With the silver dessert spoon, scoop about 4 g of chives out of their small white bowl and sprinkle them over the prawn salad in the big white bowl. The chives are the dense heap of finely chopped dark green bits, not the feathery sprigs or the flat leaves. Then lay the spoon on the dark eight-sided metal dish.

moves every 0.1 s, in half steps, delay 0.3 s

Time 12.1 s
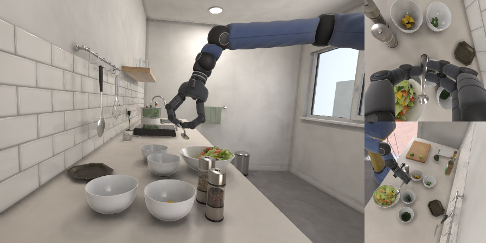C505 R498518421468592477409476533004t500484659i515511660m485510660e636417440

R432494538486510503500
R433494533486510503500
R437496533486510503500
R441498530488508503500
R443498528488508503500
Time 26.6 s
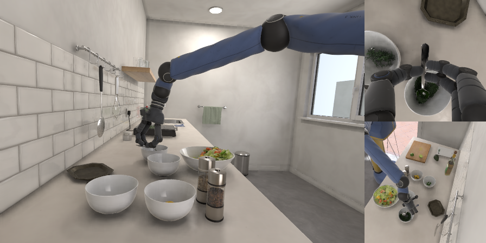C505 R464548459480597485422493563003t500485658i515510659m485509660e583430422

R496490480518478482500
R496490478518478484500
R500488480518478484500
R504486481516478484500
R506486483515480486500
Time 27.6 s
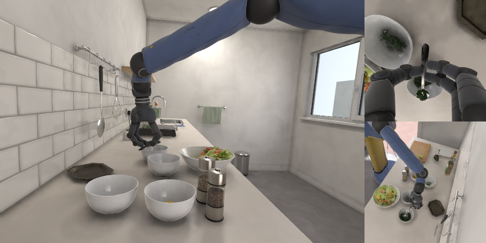C505 R465545452508599512405504531003t500485658i515510659m485509660e558418395

R510490495506492495500
hold
Rt500503499i500499501m500497498
hold
hold
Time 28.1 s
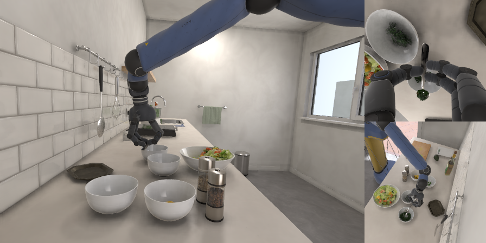C505 R467543451513597522402509519003t500485658i515510659m485509660e554415388

hold
hold
R504496498
hold
R513494493500504500500
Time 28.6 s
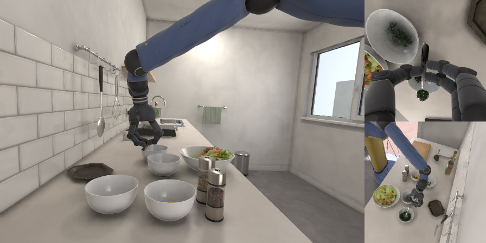C505 R467543451513597522402509519002t500485659i515510660m485509660e554415387

R533490484500508500500e507492505
R550484477498510500500
R559482472498512500500
R563482471498514500500
R565482471496514500500
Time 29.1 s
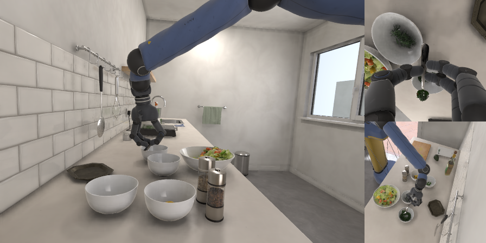C505 R471543449514597521403509523002t500485659i515510660m485509660e556412388

R567480469494514501500
R567478471492514503500
R567476473491514507500e572480551
R568474475489512509500
R564472477489510513500
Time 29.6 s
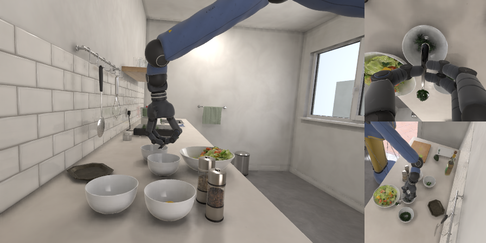C505 R488538441514598516406508534002t500485659i515510660m485509660e571401398

R556474482488508515500
R549476487486506518500e603526579
R537478492486504518500e598536574
R530480495488500517500
R526480495490500517500
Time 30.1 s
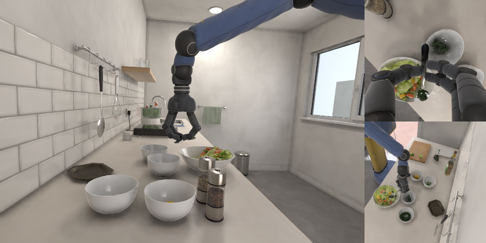C505 R504532434502600505410500543002t500485659i515510660m485509660e599395415

R523480493490500517500e579532544
R524482495490500517500e572524534
R524482497490500517500e569518527
R524482497490500517500e567514521
R524482497490500517500e564512517
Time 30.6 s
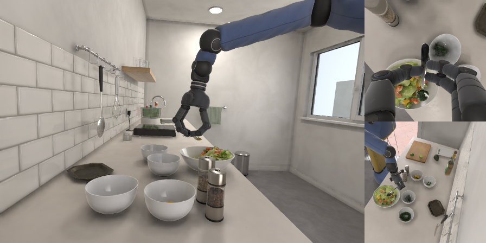C505 R510528433485599495411489544002t500485659i515510660m485509660e626403431

R524482499488500517500e564506513
R526484499488500517500e563500507
R528484499490500519500e565494503
R528482499488500521500e564494499
R530482501488500521500e567502503
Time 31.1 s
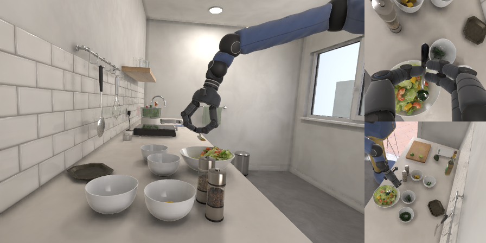C505 R516524433469594485414479546002t500485659i515510660m485509660e646404436

R530484501488500521500e567510505
R530484503486500522500e567514505
R532486503484498524500e571526508
R530486503485498526500i500498499e572534510
R529486507485500528500
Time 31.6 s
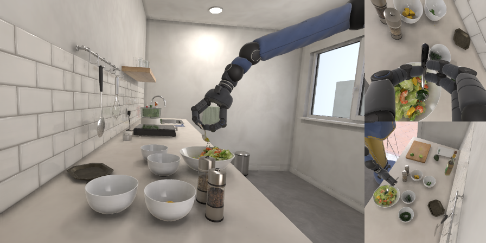C505 R522520433452584476419467549002t500485659i515510660m485509660e665402436

R529486507485500528500
R527486507485500526500
R525490507485500526500
R517494506490500517500
R508496501495500509500
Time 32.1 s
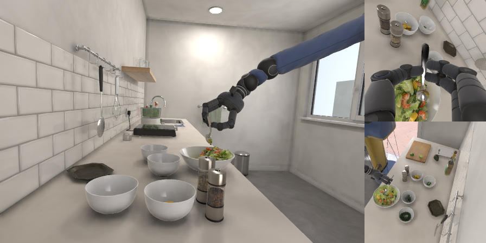C505 R529517434433566465428456554002t500485659i515510660m485509660e685409437

R502496498
hold
hold
hold
hold
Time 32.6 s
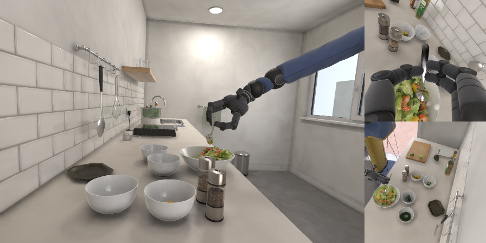C505 R532516435427556461433452557002t500485659i515510660m485509660e693415437

R498498498
hold
hold
hold
hold
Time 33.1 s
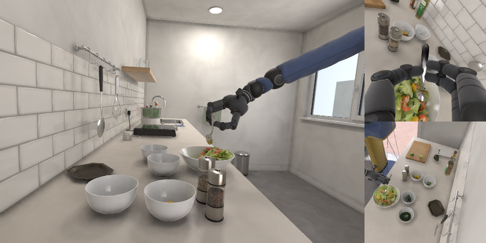C505 R531516435427556461433452557002t500485659i515510660m485509660e693415437

hold
hold
hold
hold
hold
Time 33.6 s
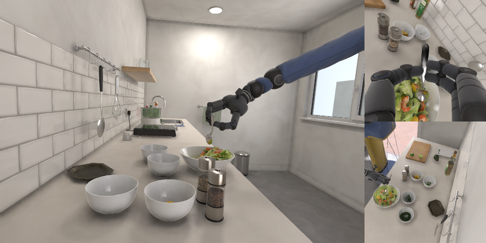C505 R531516435427556461433452557002t500485659i515510660m485509660e692415438

hold
hold
hold
hold
hold
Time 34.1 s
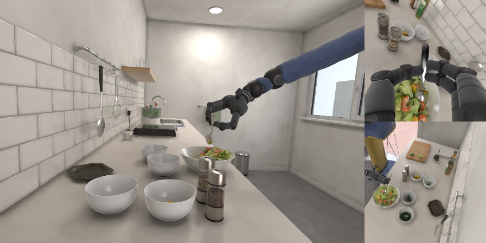C505 R531516435427556461433452557002t500485659i515510660m485509660e692415438

hold
hold
hold
R480488502501504494500
R457478509501506488500
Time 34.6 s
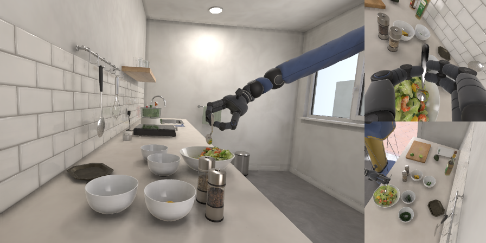C505 R531516435427556461433452557002t500485659i515510660m485509660e692415438

R439478513499508486500
R429484516496510484500
R422488518496510484500e422524520
R418490519494510485500
R416492519495510487500
